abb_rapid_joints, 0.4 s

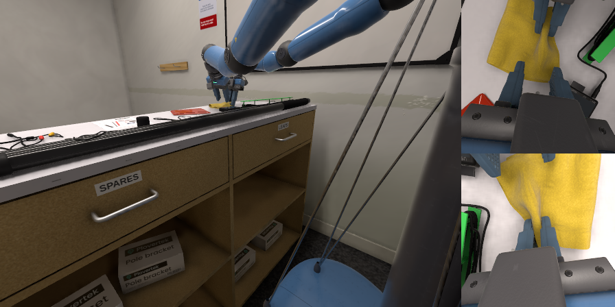R joints 11 63 34 17 -100 -111, 723 -273 918, -1 29 -96, 98 21 6, 12. L joints -27 58 46 21 -77 -50, 701 -189 952, 23 -51 -83, -96 -25 -11, 39. Torso joints 598. Camera -40 567 1041, 64 -69 -34, -74 -67 -2
T_ROB_R: MoveAbsJ [10.9,62.7,34.1,17.1,-100.1,-110.8], vmax, fine, tool0;
T_ROB_R: g_MoveTo 12.3;
T_ROB_L: MoveAbsJ [-27.1,57.5,45.7,20.9,-76.8,-49.9], vmax, fine, tool0;
T_ROB_L: g_MoveTo 39.0;
Set_torso [598.4];

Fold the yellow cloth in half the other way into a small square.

T_ROB_R: MoveAbsJ [10.9,59.7,37.9,17.2,-99.4,-101.2], vmax, fine, tool0;
T_ROB_R: g_MoveTo 6.5;
T_ROB_L: MoveAbsJ [-27.7,58.1,42.8,20.8,-74.5,-50.1], vmax, fine, tool0;
T_ROB_L: g_MoveTo 36.0;
